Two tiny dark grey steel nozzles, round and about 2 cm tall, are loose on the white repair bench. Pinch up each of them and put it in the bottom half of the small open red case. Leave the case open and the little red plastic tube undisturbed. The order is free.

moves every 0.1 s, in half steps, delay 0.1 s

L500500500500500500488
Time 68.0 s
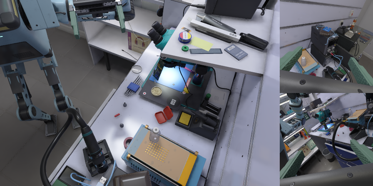C555 R356618310589518543539520410110e265658327 L476578352521532408403501478110e484618451

L504530504504494502500
L509578509512486507482
L513608513517480511500
L515612515517478513488
L513612517517478513500
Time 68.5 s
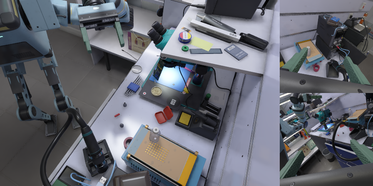C555 R356618310589518543539520410110e265658327 L478595354529541414406498467079e483629448

L511612517519480511488
L511612517519480511500
L511612519519478511488
L511614519519478511500e471554516
L509612519517480511488
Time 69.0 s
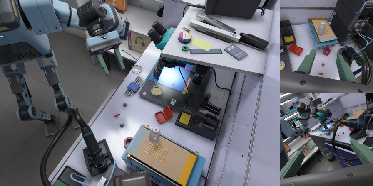C555 R356618310589518543539520410110e265658327 L481626359540558429415495448049e477646450

L507612518517480511500
L505612518519480511495
L505610516519478511500e477530518
L505610516517478511500e473532512
L503612516517480511500e475528510
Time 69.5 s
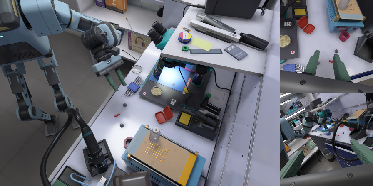C555 R356618310589518543539520410110e265658327 L483657364545573449427497432032e469658456

L501612516517480511500e477524509
L499582510513484509500e486518503
L500534504
hold
hold
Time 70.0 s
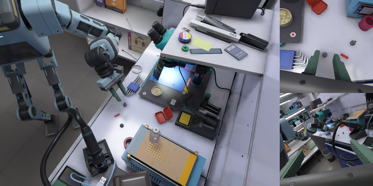C555 R356618310589518543539520410110e265658327 L483677367545581463436500423032e464663458

hold
hold
L511528491
L519556481
L515554485500500502500e486516501
L506536494e486514503
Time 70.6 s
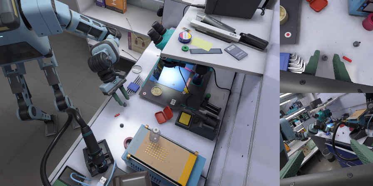C555 R356618310589518543539520410110e265658327 L486685364545581463436500423032e463664458

L502522498
L500516500500500500480
L500508500
L500504500
hold
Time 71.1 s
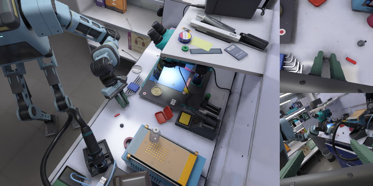C555 R356618310589518543539520410110e265658327 L486689364545581463436500423017e461666458

hold
L502492500
L506480498
L520462493498498498500
L537452488498496498500e521484479
L559456482498496498500e526482472
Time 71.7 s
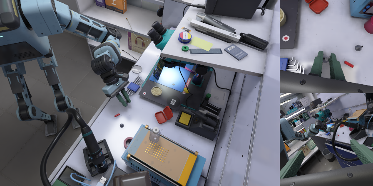C555 R356618310589518543539520410110e265658327 L489684363545581463437500422016e463664457

L578468475498494496500e526480468
L588478472496492496500e524482466
L588488472496494496500e520484467
L588496472496494496500e518486465
L584500474496494496500e516486465
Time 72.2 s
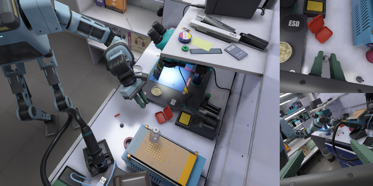C555 R356618310589518543539520410110e265658327 L511677356550579464442500419016e469659448

L551502483e507494478
L516500495
hold
hold
L521522487
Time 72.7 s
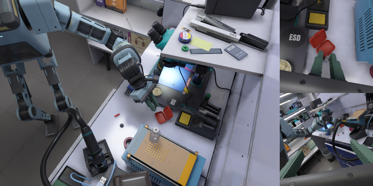C555 R356618310589518543539520410110e265658327 L520677353552578464443500418016e472658443

L540542479502498500500
L529544484
L510534495
L502524500
L500516500
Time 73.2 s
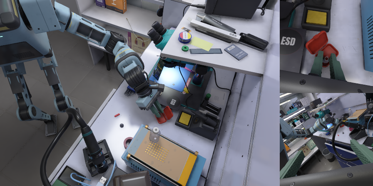C555 R356618310589518543539520410110e265658327 L526686350552578465444500417016e471659440

L500508500
hold
hold
L500500500500500500510
L500500500500500500505
hold
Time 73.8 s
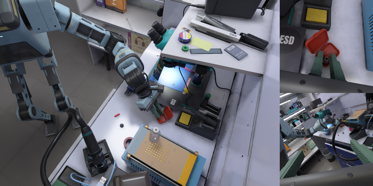C555 R356618310589518543539520410110e265658327 L526688350552578465444500417020e471660440

hold
hold
L500490500
L494478500
L478464495500504500500e504494498
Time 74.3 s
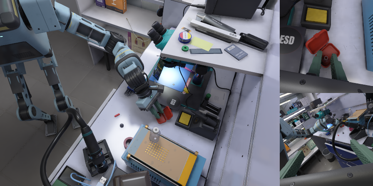C555 R356618310589518543539520410110e265658327 L526687350552578465444500417021e471659440

L461456489500510502505e504494498
L439460486502514502500e504496498
L421470483502514502505e500500498
L411484478502514502500e496506494
L409494478502516502500e493510489
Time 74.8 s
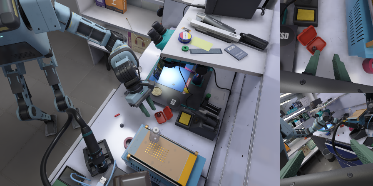C555 R356618310589518543539520410110e265658327 L513677347548579461437500422031e472658440

L409502478502516504500e491516487
L409506478502516504500e489516485
L409512480504516502500e487518483
L417514480502514502500e485518483
L447510488e491514487
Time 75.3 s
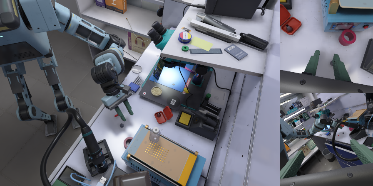C555 R356618310589518543539520410110e265658327 L488678342540581457426501433031e469662437

L482504497e496504496
hold
L502500500500502500500
hold
L500500500
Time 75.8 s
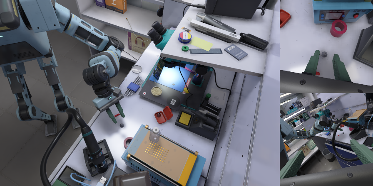C555 R356618310589518543539520410110e265658327 L481679340538581455424500435031e468664435

L502504498
L511524491
L517544483
L513544487
L506532494
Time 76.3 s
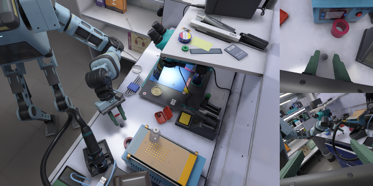C555 R356618310589518543539520410110e265658327 L483684338538581455424500436031e467665435

L502520498500500500500
L500512500500500500481
L500508500
hold
hold
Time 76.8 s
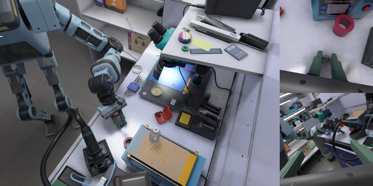C555 R356618310589518543539520410110e265658327 L484689337538581455423500436017e466666436

L500502500
L500502500502500500495
hold
hold
L500492500e498504498
L506478502500498500500
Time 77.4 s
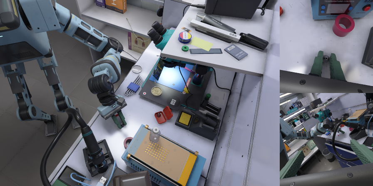C555 R356618310589518543539520410110e265658327 L484689337538581456424500436016e466666436

L525460510498494500500
L545450521498488500500
L566456531498484498500e519476515
L582470538498482496500e515480521
L590482540496482496500e512480527
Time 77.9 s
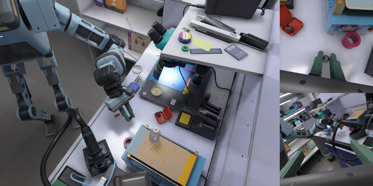C555 R356618310589518543539520410110e265658327 L495679343543580459430500428016e469662437

L591488542496480496500e510482527
L591496542498480498500e507486522
L586502538498482498500e505488516
L553502524
L517502509500496498500
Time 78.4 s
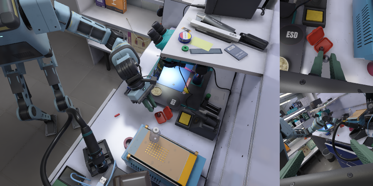C555 R356618310589518543539520410110e265658327 L519678353551578465443500418016e472658443

hold
hold
hold
hold
L524506474
L547514453
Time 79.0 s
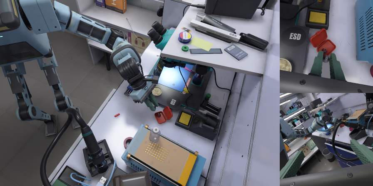C555 R356618310589518543539520410110e265658327 L520678353552578465444500417016e472657444

L543526457498500498500
R500500500 L526536474
L511534487e489518485
L504526494
L500518498
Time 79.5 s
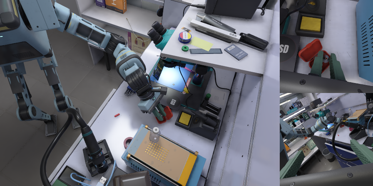C555 R356618310589518543539520410110e265658327 L528684345552577464444500417016e472658434

L500512500
hold
hold
hold
L500500500500500500510
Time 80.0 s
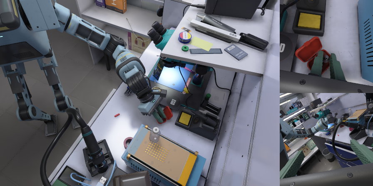C555 R356618310589518543539520410110e265658327 L528687344552577464444500417016e471660434

L500500500500500500505
hold
hold
L500494502
L498484502
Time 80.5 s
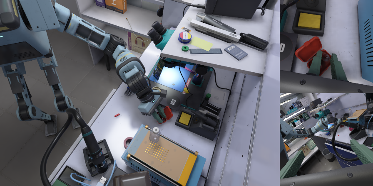C555 R356618310589518543539520410110e265658327 L528687344552577464444500417021e471660434

L490468503
L477452509
L461444515500500502512
L444440522e505492522
L432444526500500500509
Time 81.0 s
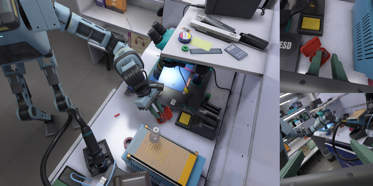C555 R356618310589518543539520410110e265658327 L523678346552578464444500417031e473657437

L428448527
L444462522
L473484512
hold
hold
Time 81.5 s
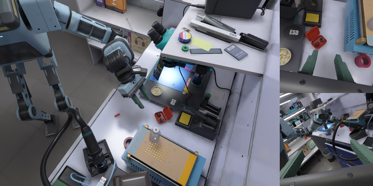C555 R356618310589518543539520410110e265658327 L509666352552577464444500417040e473655442

hold
hold
hold
hold
hold
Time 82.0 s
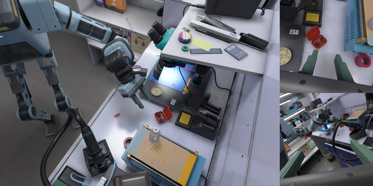C555 R356618310589518543539520410110e265658327 L509666352552578464444500417040e473655442

hold
hold
hold
hold
hold
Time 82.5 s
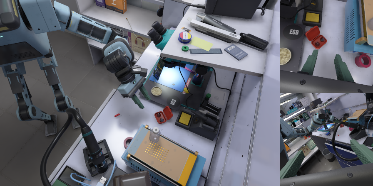C555 R356618310589518543539520410110e265658327 L509666352552578464444500417040e473655442

done
